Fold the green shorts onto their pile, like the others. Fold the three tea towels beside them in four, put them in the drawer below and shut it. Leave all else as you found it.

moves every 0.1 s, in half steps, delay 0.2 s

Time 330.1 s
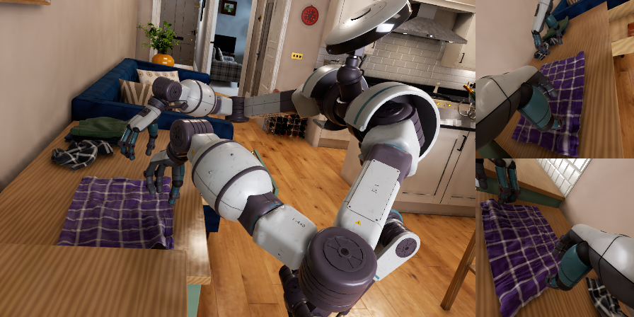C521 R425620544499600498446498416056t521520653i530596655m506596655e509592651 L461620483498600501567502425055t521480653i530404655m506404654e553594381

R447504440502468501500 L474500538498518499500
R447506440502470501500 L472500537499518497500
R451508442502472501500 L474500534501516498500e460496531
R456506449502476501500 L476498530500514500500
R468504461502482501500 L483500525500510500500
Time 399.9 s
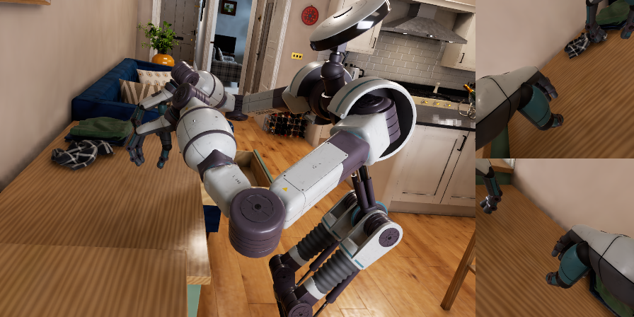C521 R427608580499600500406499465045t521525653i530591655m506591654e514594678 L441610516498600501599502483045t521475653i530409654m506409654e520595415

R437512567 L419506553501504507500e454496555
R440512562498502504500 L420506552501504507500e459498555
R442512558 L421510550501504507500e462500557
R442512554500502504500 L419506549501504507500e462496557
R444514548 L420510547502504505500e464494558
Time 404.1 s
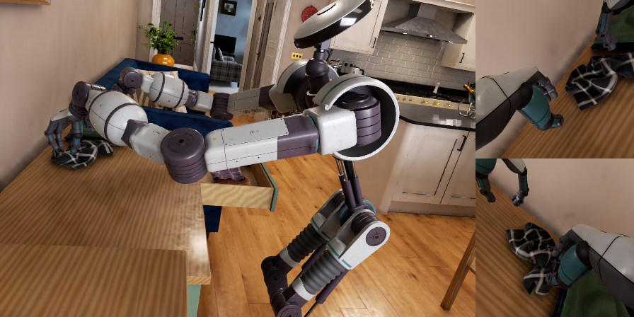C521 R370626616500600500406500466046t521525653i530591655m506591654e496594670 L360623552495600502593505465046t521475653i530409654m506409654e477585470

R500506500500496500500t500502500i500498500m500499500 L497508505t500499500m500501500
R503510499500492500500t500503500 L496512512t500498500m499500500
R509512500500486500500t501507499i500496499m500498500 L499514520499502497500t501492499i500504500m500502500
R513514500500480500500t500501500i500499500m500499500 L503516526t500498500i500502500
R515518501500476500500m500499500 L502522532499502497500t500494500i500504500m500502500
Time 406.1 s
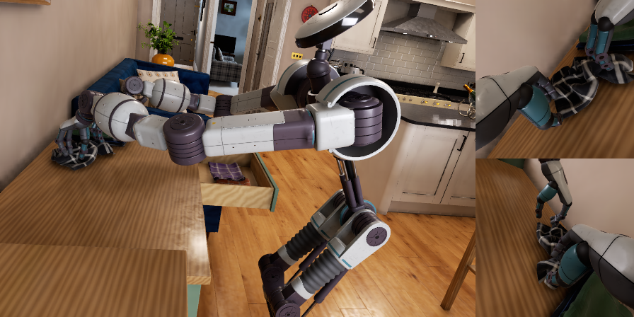C521 R379636615501600500429500430041t522528653i530589655m506589654e499596672 L361636568500600500593500462041t521472653i530411655m506411654e474579486

R501518498503500499500 L501522503e498496504
R501520498 L500520504500502500500e496498507
R500518500 L496516507e498494513
R499518502 L492512507e497492519
R500516500 L485508508e498492530
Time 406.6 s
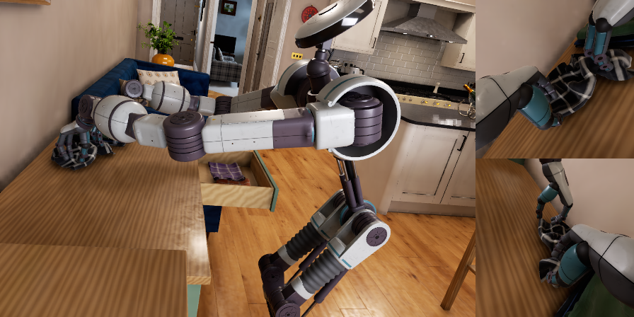C521 R379640615501600501429502430041t521528653i530589655m506589654e500598672 L361641569500600500592500461041t521472653i530411655m506411654e474577487

R501518498 L479508510e499496542
R500516500 L480510508
R500520500 L484510505
R499518502 L490510502
R500516500 L496510503
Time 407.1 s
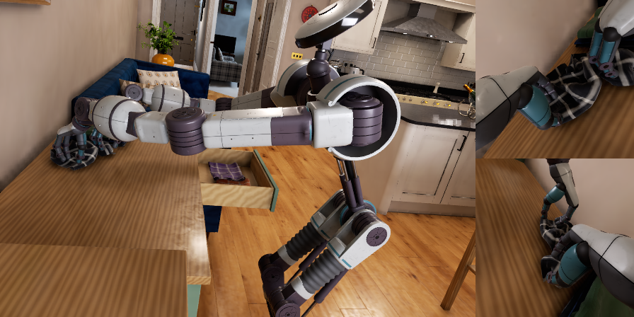C521 R379645615501600501429501430041t521528653i530589655m506589654e500600671 L356643571500600500592500461041t521472653i530411655m506411654e474576496

R500512500 L499510502
R500510500 L498506499
hold
hold
R500500500
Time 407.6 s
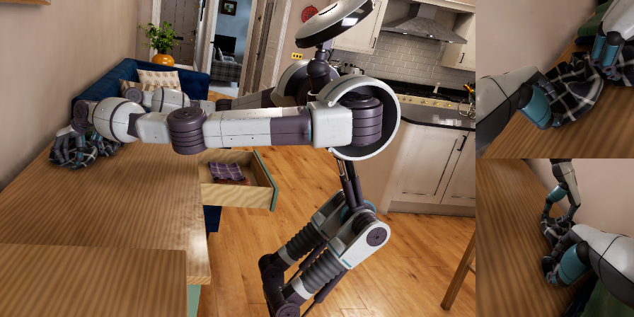C521 R379648615501600501429501430041t521528653i530589655m506589654e500601671 L355645572500600500592500461041t521472653i530411655m506411654e474577498

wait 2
R500504500 L499504502
R500506500 L499506502
R500508500 L502508501
R500508500 L500508500
R500508500 L500508500
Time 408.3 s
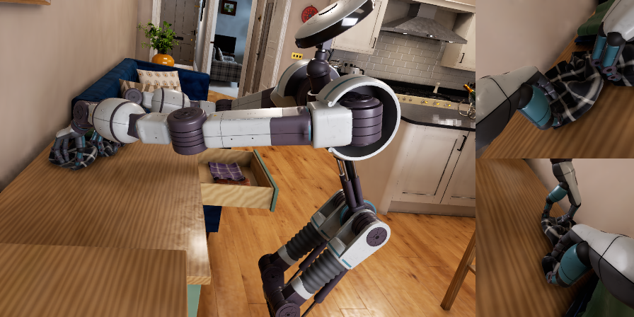C521 R379649615501600501429501430041t521528653i530589655m506589654e501601671 L355646572500600500592500461041t521472653i530411655m506411654e474577499

R500508500 L500508500
R500510500 L500508500
L500510500
hold
Rt500499500m500500501
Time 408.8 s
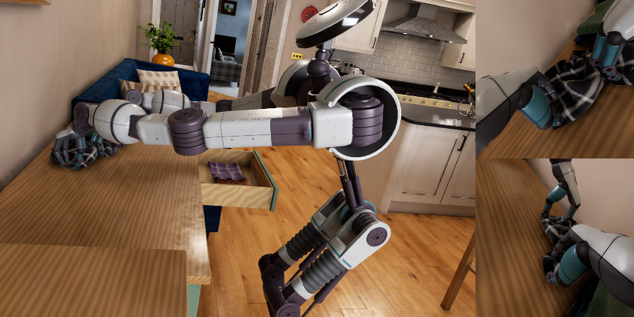C521 R379650615501600501428501430041t521528653i530589655m506589655e501602670 L355647572500600500592500461041t521472653i530411655m506411654e474578500

Lt500501501
hold
L500512500
Rt500503500i500497500m500496500 Lt500498500i500503500m500502500
R499510502t500505500i500495500m500494499 L500510500t500495500i500505500m500504500
R501510503i500495500m500494499 Li500505500m500504500
Rt500505500i500495500m500494500 Lt501495500i500505500m500504500
R501510503t500505500i500495500m500495500 Lt501495500i500505500m500504500
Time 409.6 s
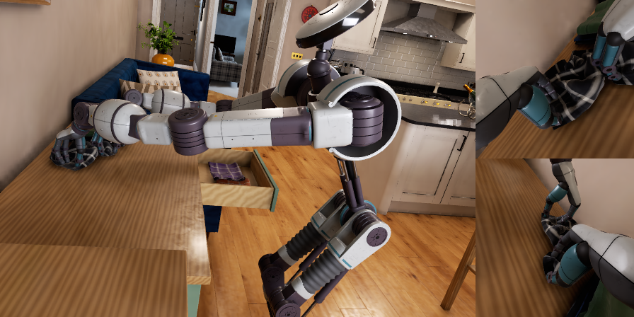C521 R379650615500600501428501430035t521530653i530586655m506585655e501602670 L356647572500600500592500461036t521470653i530414655m506414654e474578500

R501510503i500495500m500495500 Lt500494500i500505500m500504500
R501510503t500505500i500494500m500494500 Li500506500m500505500
R501510503t500505500i500494500m500495500 Lt500494500i500506500m500505501
R501512503t500505500i500494500m500495500 Lt501493499i500506499m500505500
R503512504t500506500i500494500m500494500 Lt501496500i500506500m500505500
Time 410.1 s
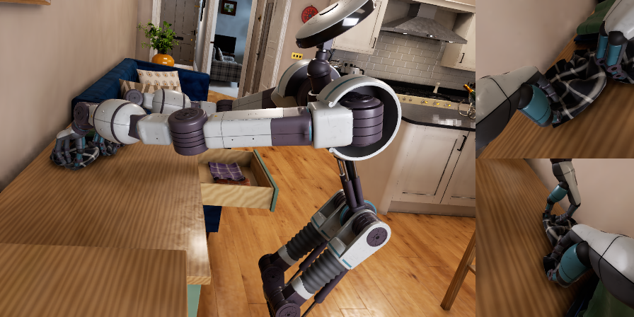C521 R379650616501600501428501430022t521535653i530579655m506577655e501601671 L356647572500600500592500461025t521466654i529421655m506420654e474578500

Rt500506500i500494500m500494500 Lt500499500i500506500m500506500
R501512503t501506500i500494500m500494500 Lm500505500
R501512503t501506500i500494500m500494500 Lt500500499i500507499m500506499
R503512504t501506499i500493499m500494499 Li500507499m500506499
R503512504t500507499i500493499m500494499 Li500506500m500505500
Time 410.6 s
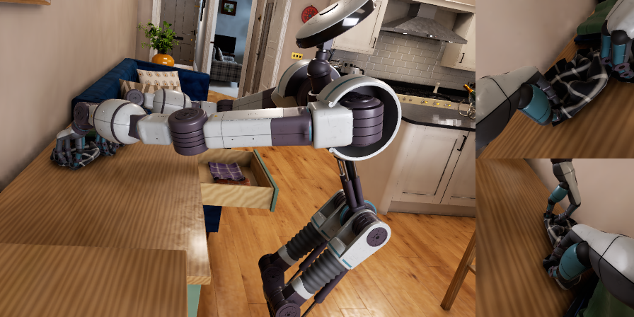C521 R380650616500600501428501430007t521542654i529570655m506569655e502601672 L356647572500600500592500461015t521463654i529429655m506428655e474578500

R503512504i500494499m500494499 Li500506500m500504500
Rt500501500i500498500m500498500 Li500506499m500505500
R501512503t501513496i500491497m500495498 L498510499m500505500
Rt503527490i499481492m501491495 Lm500505500
Rt505539482i499473487m501487492 L498510499t501488498i500507498m500502499
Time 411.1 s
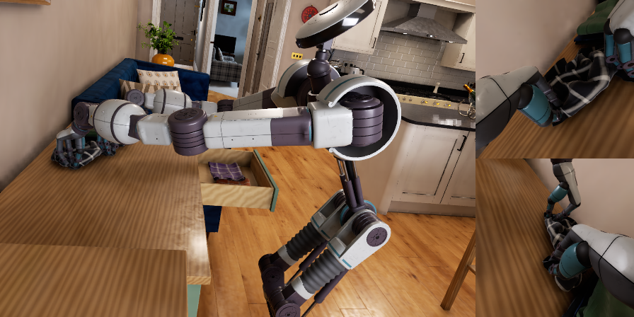C521 R380650616500600501428501430000t521545654i530566655m506563655e502601672 L356647572500600500592500461007t521464653i529437655m506436654e474578500

Lt503474492i499516493m501505496
Lt504463486i499524489m501509494
Lt505464485i499523488m501510494
Rm504489494 Li501524488m501508496
Lm501508497
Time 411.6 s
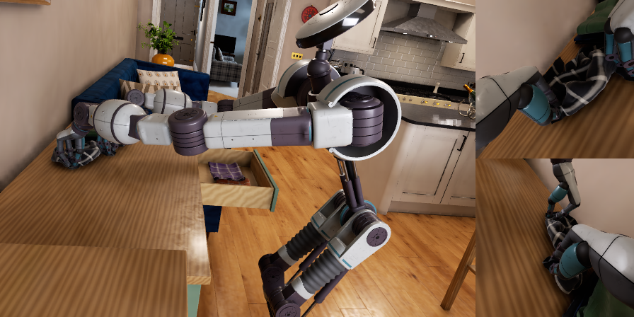C521 R380650617500600501428501430000t520547653i529565655m503561654e502601672 L356647572500600500592500461000t520458652i528440654m506441652e475578500

Rt506538483m502488494 L499510502t505466486
hold
hold
R501508503i499473487 L500506500t505465485m499508495
R501504503 L502502501
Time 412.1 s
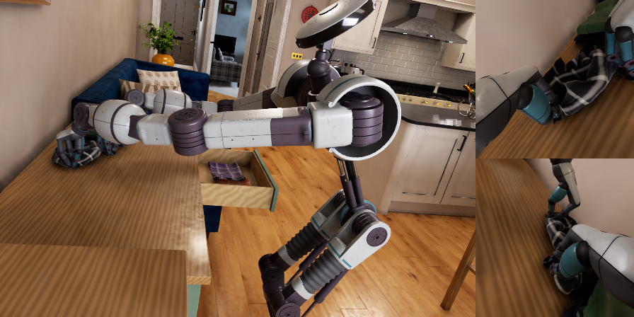C521 R381650617500600501428501430000t521547653i529565655m503561654e502601672 L356647571500600500592500461000t521457652i530440654m508443652e475578500

R501496503t505538482 L503496499500498500500
R504488502500500500500 L505488498500496500500
R504478502 L506478496
R505474503500502500500 L509472496500496500500
R504472504 L509470496500496500500
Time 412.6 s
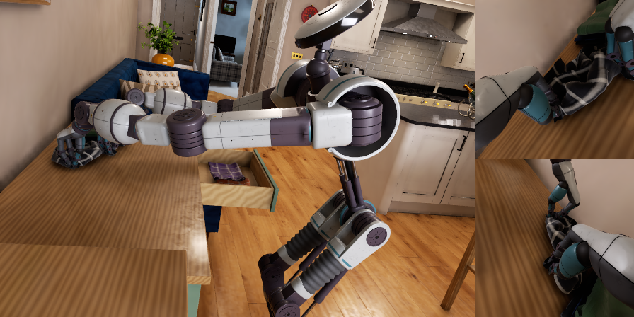C521 R381648617501600501428501430000t521548653i530564655m503561654e503600673 L356646571500600500593500463000t521456652i530440654m507443652e474577496

R504472504500502500500 L509472496500496500500
R504472504 L508472497500496500500
R504472504498502499500 L510472498498496499500
R504474504 L509474496
R503476504 L507476495501498498500
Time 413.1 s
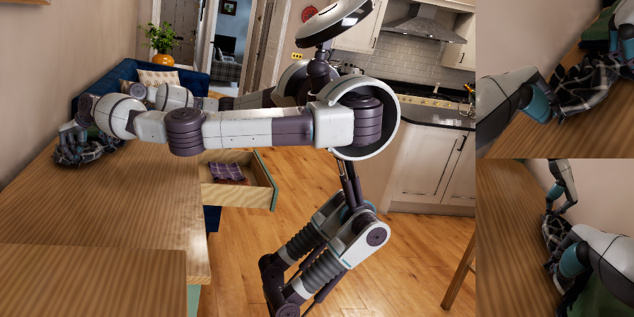C521 R382641618500600501427501431000t521548653i530564655m503561654e504598675 L359638570500600500594500466000t520455652i530440654m507446650e473574489

R502480501500502500500 L505482498501496498500
R502486501 L503486499
R502492501 L503492499
Lm500505498e499492493
hold
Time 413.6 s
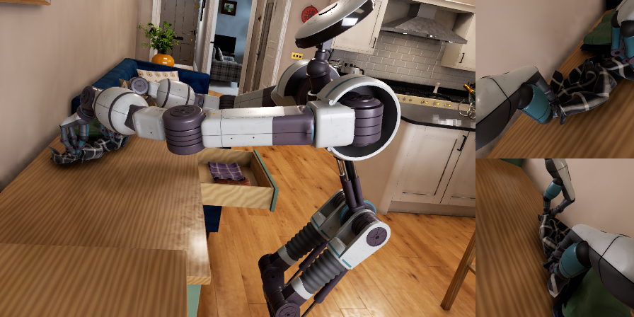C521 R383635619501600500426501432000t521548653i530564655m503561654e504596676 L360633570500600500595500468000t520455652i530440654m507446650e473572487

hold
hold
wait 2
R500494500 L504494496
R503484499499500502500 L508484488501498503500
R504470496 L513470478
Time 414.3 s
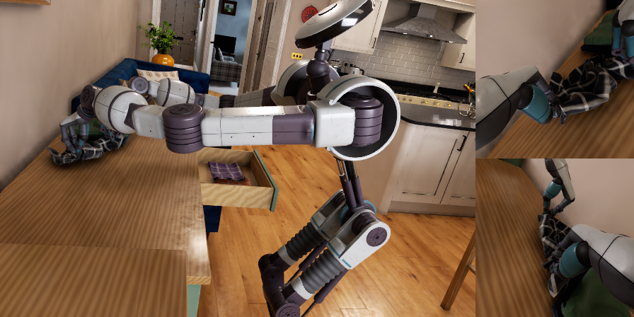C521 R383635619501600500426501432000t521548653i530564655m503561654e504596676 L360632570500600500595499468000t521455652i530440654m508446651e472571486

R507462495499502502500 L521462472502496501500
R507454490 L524454465502496501500
R508452488497502501500 L526450462499496502500
R509450487497502501500 L526448457499496502500e506474436
R509448487499504502500 L526450457502496501500e507472437
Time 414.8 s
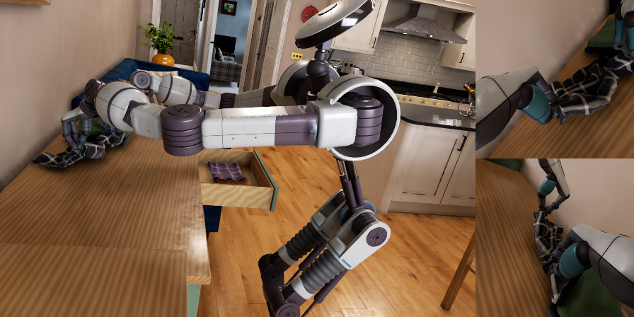C521 R384626617499600499426499433000t521548653i530564655m503561654e504593678 L365623563498600500596502471000t521455652i530440654m508446651e473568471

R507448486498504504500 L527450455502494501500
R506450483 L529450456
R506452483497502501500 L527452455500496500500
R505452482497502501500 L525452454502496501500
R505454482497502501500 L525452454501494503500
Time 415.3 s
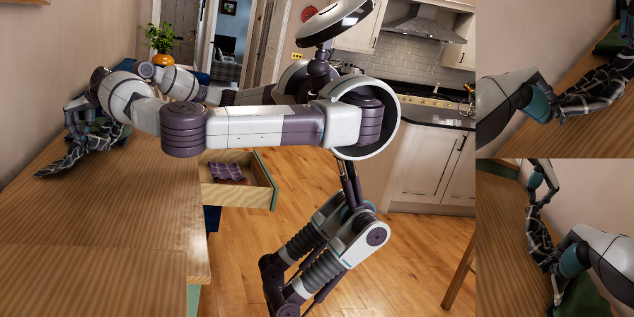C521 R386612614497600498424496435000t521548653i530564655m503560654e503590679 L372610551496600501597504475000t521455652i530440654m508446651e475562455

R506454479499502502500e490482502 L526452453e515474447
R505452478499502502500 L528454454499496502500
R505450478498502504500 L528452454
R503452472496502503500 L528452454501498503500
R501452471496502503500 L527450451501496503500
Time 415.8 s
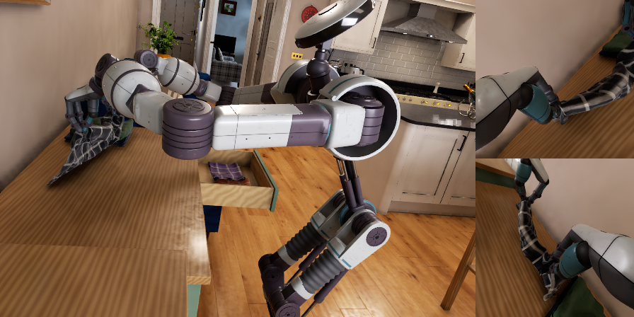C521 R387599607495600496423494437000t521548653i530564655m503560654e500586679 L380596538493600501598507479000t521455652i530440654m508446651e480557440

R502454470 L528452449e523476449
R503452468498500504500 L528452449500498500500e524474452
R503454463 L527454451501498503500e527478451
R503452463498502504500 L527454451501496503500e525480454
R503458463 L527458446501496503500e528482454
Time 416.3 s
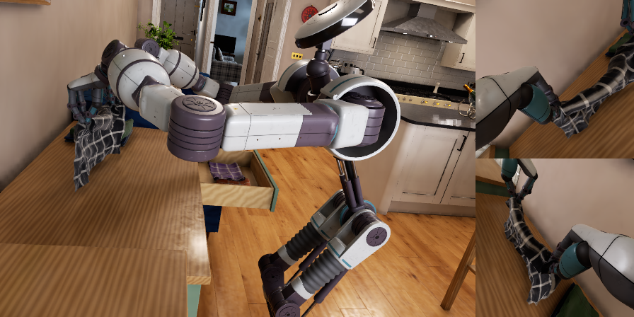C521 R387587600492600494422490438000t521548653i530564655m503560654e495583675 L387585526490600502598510481000t521455652i530440654m508446651e486552427

R501460462496502503500 L525460446
R503460459 L525460446501498503500
R505468460498500504500 L525468446501498503500
R505470460498502504500 L524470443501496503500
R506474461498502504500 L523474440499496502500e536486455
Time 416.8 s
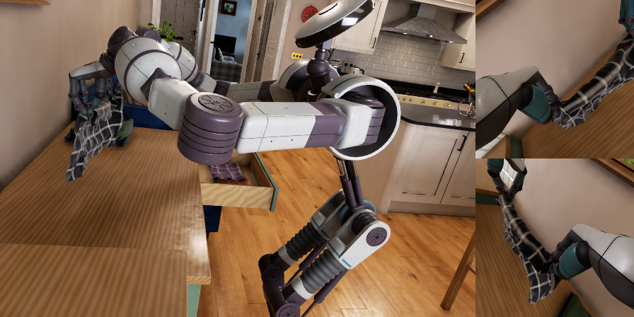C521 R388577590490599492422488439000t521548653i530564655m503560654e490582670 L394574512487599502598513484000t521455652i530440654m508446651e495549414

R508476457500502504500 L523478440498498504500e538486456
R509480455 L522480439498498504500e540490455
R509480455503502504500 L523482437496496503500
R509482455502504505500 L522484435
R508482453502504505500 L520482434496498503500
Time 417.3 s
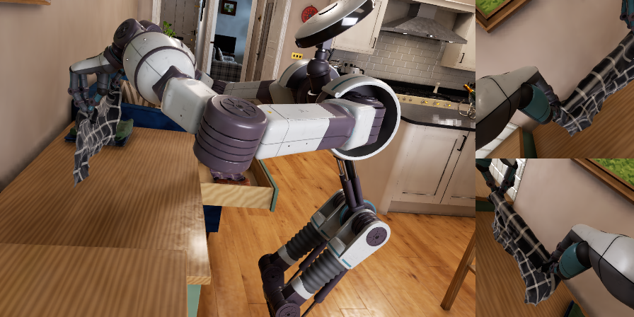C521 R389570579487599492421485440000t521548653i530564655m503560654e485581665 L400568497484599501598516486000t521455652i530440654m508446651e505546403

R508486453502504505500 L521484432498498504500
R508484453504504504500 L520488429498496504500e548496459
R508488453504504504500 L519490427496496503500e549492460
R507490459503504504500 L519492431
R505494467502504505500 L516494437497498501500
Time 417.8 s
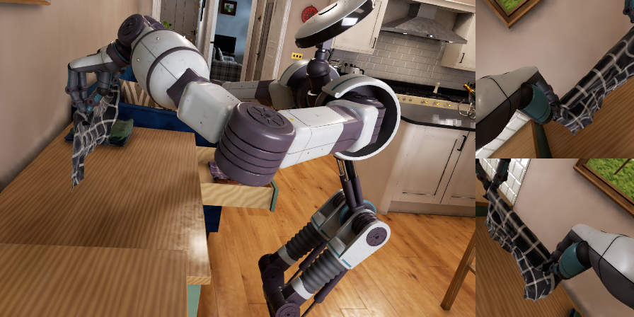C521 R392566564482598495420482442000t521548653i530564655m504561654e479580658 L405564478480598498597519489000t521455652i530439654m508446651e516545393

R502498479 L511500447497498501500
R499500488 L507498459497498501500
R497500501 L504500475
L501500485
hold
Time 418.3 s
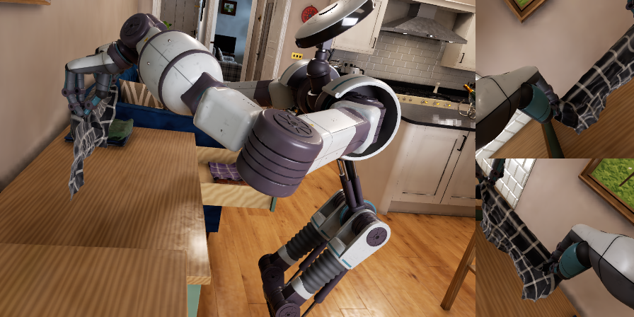C521 R394564556480598495421480442000t521548653i530564655m504561654e476580653 L408563469479598497597520490000t522453652i530437655m508446651e523546388

R495502513
hold
hold
hold
hold
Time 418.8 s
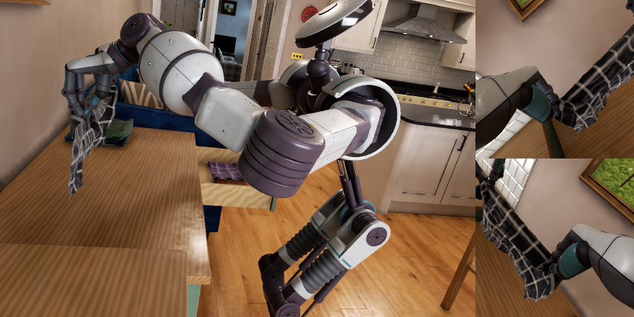C521 R394564556480598495421480442000t521548653i530564655m504561654e476580653 L408563469479598497597520490000t522453652i530437655m508446651e523546388

hold
hold
hold
hold
hold
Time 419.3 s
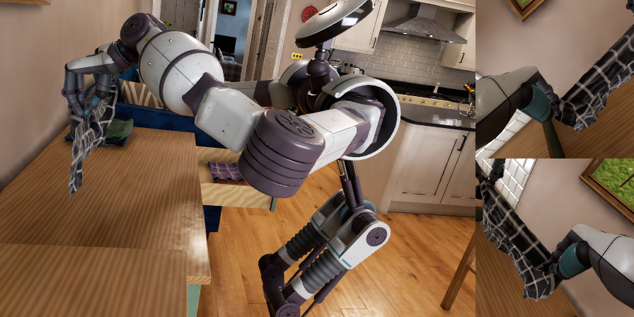C521 R394564556480598495421480442000t521548653i530564655m504561654e476580653 L408563469480598497597520490000t522453652i530437655m508446651e523546388

hold
hold
hold
R496502512504504500500 L497500492
R496502509504506500500 L496500494
R496502507 L498502495
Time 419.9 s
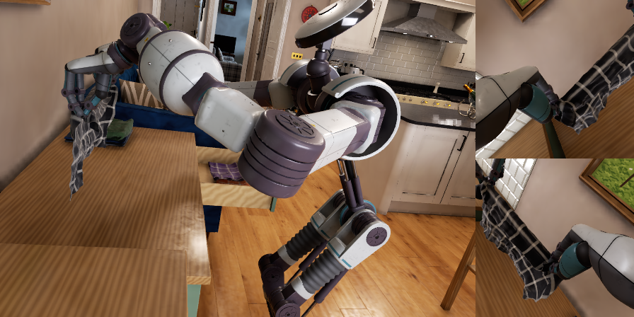C521 R394564556480598495421481442000t521548653i530564655m504561654e475580653 L408563469480598497597520490000t522453652i530437655m508446651e523546388

R497502505504504502500 L497502496
R497500505504504502500 L499500497
R496500504 L498500499
R497500505503504499500
hold
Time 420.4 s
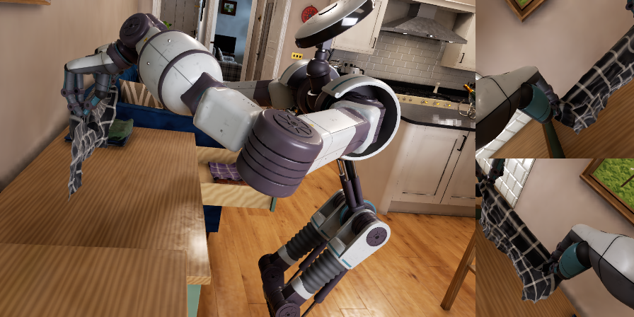C521 R394564555479598497420481444000t521548653i530564655m504561654e475580652 L408563469480598497597520490000t522453652i530438655m508446651e522546388

hold
hold
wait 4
R498500504 L498500499
R497500501 L498500504
R498500499 L497500505
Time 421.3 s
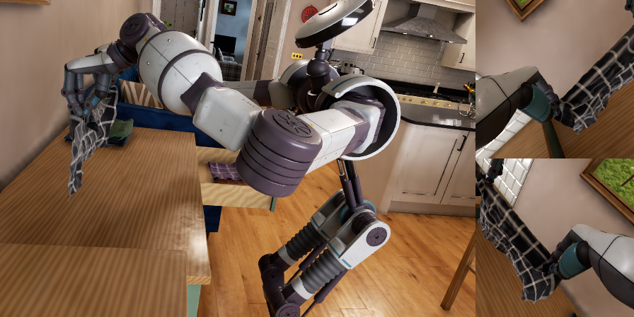C521 R394564554479598498419482444000t521548653i530564655m504561654e474579651 L408563470480598497597520490000t522453652i530438655m508446651e522546388

R499502497 L497500505499500502500
hold
hold
hold
hold
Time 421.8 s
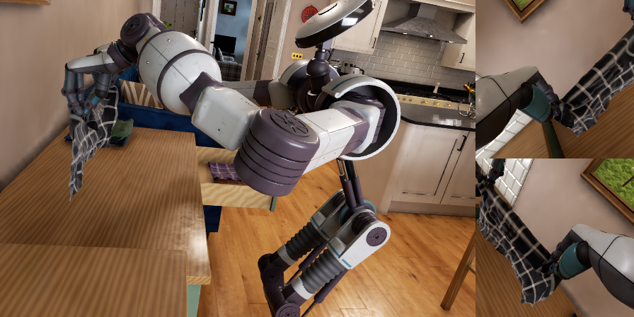C521 R394565554479598498419482445000t521548653i530564655m503560654e474579651 L407563470479598496597521490000t522453652i530438655m508446651e521546389

R499500502 B493503500
B481510500
B467518500
B459522500
B461521500
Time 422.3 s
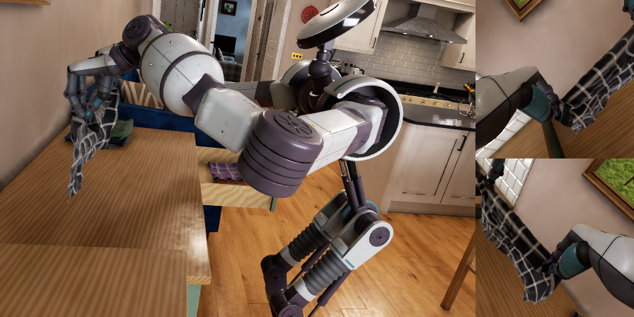C521 R399566552480598498418482445000t521548653i530564655m503560654e481579648 L413564469480598496598520490000t522453652i530438655m508446651e528546386

B471515500
B487507500
hold
hold
hold
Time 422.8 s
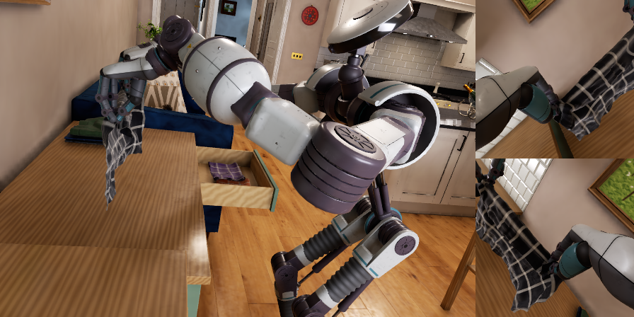C521 R415564546479598498419481445000t521548653i530564655m503560654e495579643 L429562463478598496597521490000t522453652i530438655m508446651e542546382

hold
hold
hold
hold
hold
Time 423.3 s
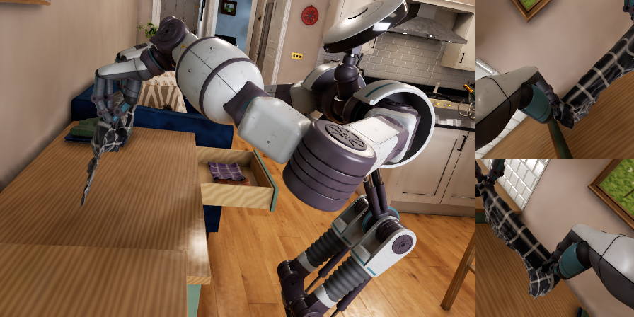C521 R414564546479598498419482445000t521548653i530564655m503560654e494579644 L428562463479598496597521490000t522453652i530438655m508446651e541546382

hold
hold
L503498499
hold
hold
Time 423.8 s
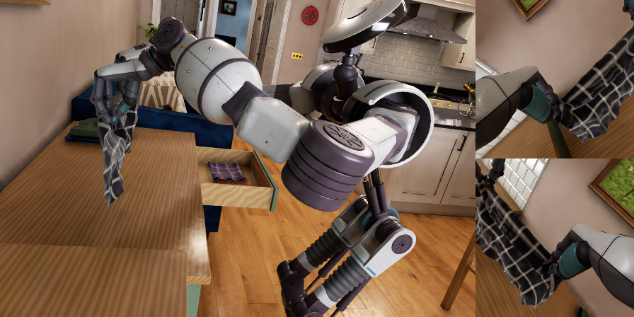C521 R414564547479598498419482445000t521548653i530564655m503560654e494579644 L428563464479598496597521490000t522453652i530438655m508446651e541546382

hold
R500500500
hold
L503498499
hold
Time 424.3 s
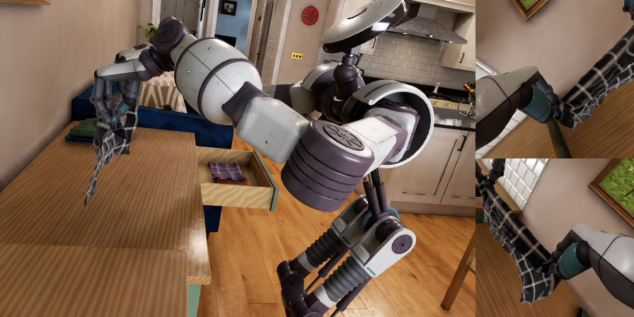C521 R414565547479598498419482445000t521548653i530564655m503560654e494579644 L427563464479598496597521490000t522453652i530438655m508446651e541546382

hold
hold
hold
hold
hold
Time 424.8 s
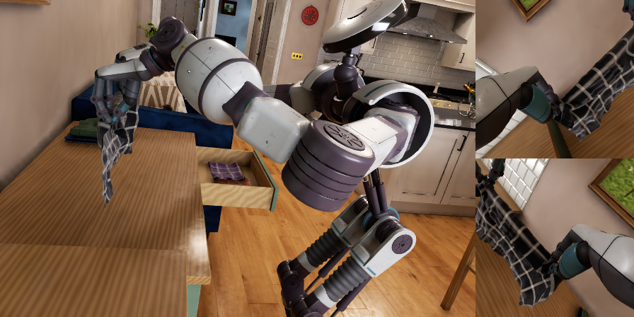C521 R414565547479598498419482445000t521548653i530564655m503560654e494579644 L427563464479598496597521490000t522453652i530438655m508446651e541546382

hold
hold
hold
hold
hold
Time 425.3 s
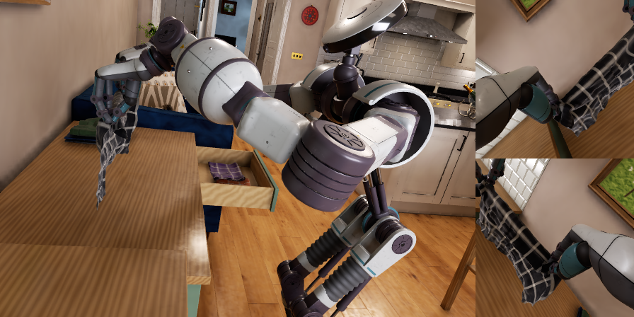C521 R414565547479598498419482445000t521548653i530564655m503560654e494579644 L427563464479598496597521490000t522453652i530438655m508446651e541546382

hold
hold
hold
hold
hold
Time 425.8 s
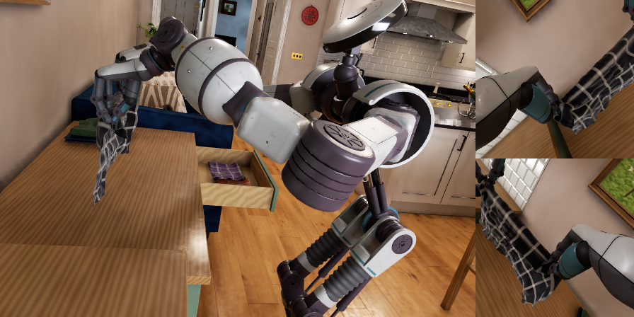C521 R414565547479598498419482445000t521548653i530564655m503560654e494579644 L427563464479598496597521490000t522453652i530438655m508446651e541546382

hold
hold
hold
hold
hold
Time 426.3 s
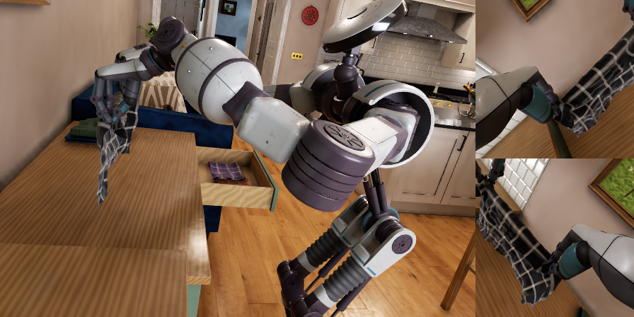C521 R414565547479598498419482445000t521548653i530564655m503560654e494579644 L427563464479598496597521490000t522453652i530438655m508446651e541546382

hold
hold
hold
hold
hold
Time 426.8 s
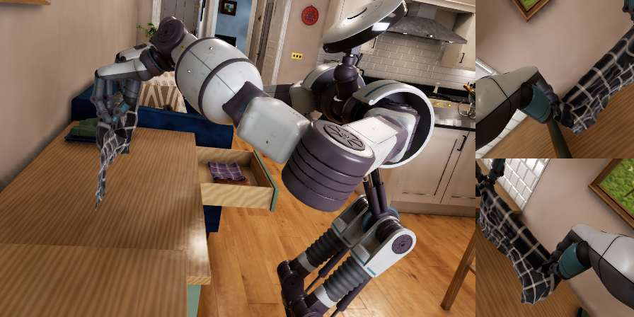C521 R414565547479598498419482445000t521548653i530564655m503560654e494579644 L427563464479598496597521490000t522453652i530438655m508446651e541546382

hold
hold
hold
hold
hold
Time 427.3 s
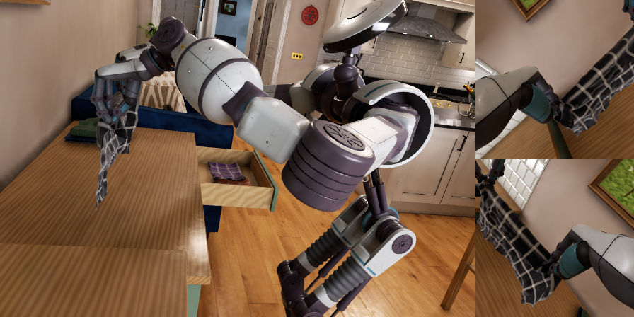C521 R414565547479598498419482445000t521548653i530564655m503560654e494579644 L427563464479598496597521490000t522453652i530438655m508446651e541546382

hold
hold
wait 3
R508502502501500498500 L509502500501500498500
R519504503500498496500 L520504501500502496500
R531506505500498496500 L532506503501504494500
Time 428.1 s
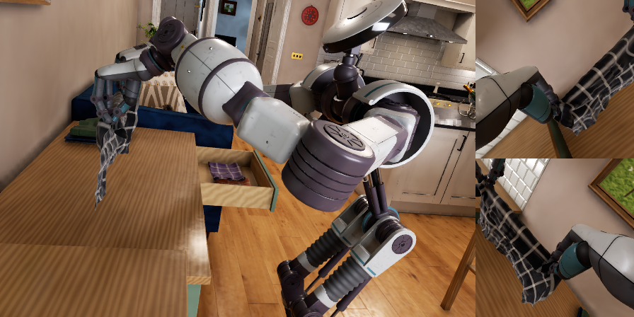C521 R414565547479598498419482445000t521548653i530564655m503560654e494579644 L427563464479598496597521490000t522453652i530438655m508446651e541546382

R542508505501498494500 L542506505502504492500
R551510506503496490500 L551510506500506491500
R556512508502496487500 L557512506501508489500
R559514507502496487500 L559514507502508487500e526496484
R559514507502496487500 L559512507502506487500e526494484
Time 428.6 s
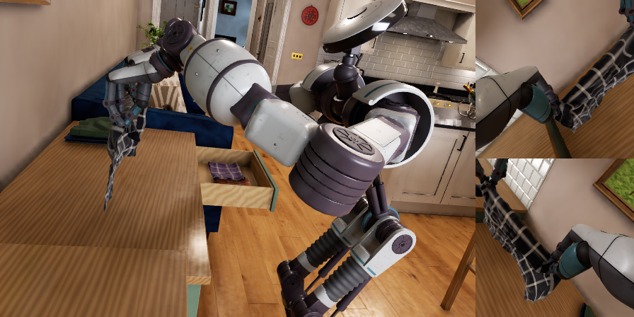C521 R424567548485599499419487442000t521548653i530564655m503560654e497580647 L438565465485599497598515486000t522453652i530438655m508446651e546547379

R561514508502496487500 L559512507502506487500e526496484
R560516510502496487500 L561516508502508487500t504469486
R558516509502496487500 L561514508502508487500
R559514507502496487500 L559514507502506487500
R561516508502496487500 L559514507500506487500
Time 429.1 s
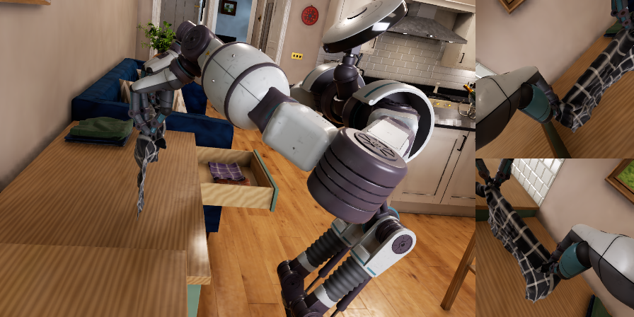C521 R440570550495600500421496439000t521548653i530564655m503560654e501582653 L454569467494600500598505480000t522453651i530438655m508446651e553547375

R560516510502496487500 L558514509502506487500
R559516512502496487500 L560514510502506487500e521498490
R562516511502498487500 L562514511502504487500e524494488
R566516511502498487500 L566514511502502487500
R570514513502500487500 L571514511502500487500
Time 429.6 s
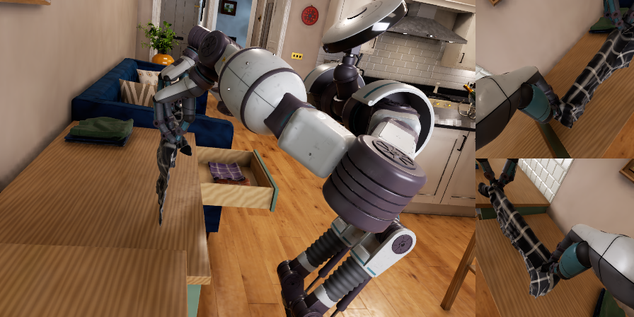C521 R456574552505600501423504437000t521548653i530564655m503560654e505583658 L470573470505600501597496475000t522452651i530438655m508446651e559547372

R572516514503500486500 L572514512502500487500
R572516512503500486500 L571514511502500487500
R571518511502500487500 L566516511502500487500
R565518513504500488500 L563516509502500487500e522496491
R555520512504500488500 L555518510502500487500e521494490
